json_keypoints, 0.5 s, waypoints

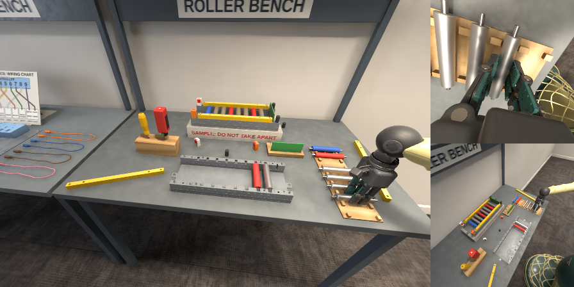R 616 -358 33, -1 0 -100, -99 -13 1, 23. Base. Camera 134 21 543, 77 20 -61, 25 -97 0
{"arm": {"points": [618.1, -357.8, 152.5, 637.8, -355.4, 32.2, 595.0, -361.3, 32.8]}, "base": [0.0, 0.0, 0.000]}

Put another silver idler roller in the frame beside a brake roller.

{"arm": {"points": [617.8, -306.4, 210.0, 625.8, -303.7, 89.9, 606.7, -309.6, 90.1]}, "base": [-0.3, 0.0, 0.000]}
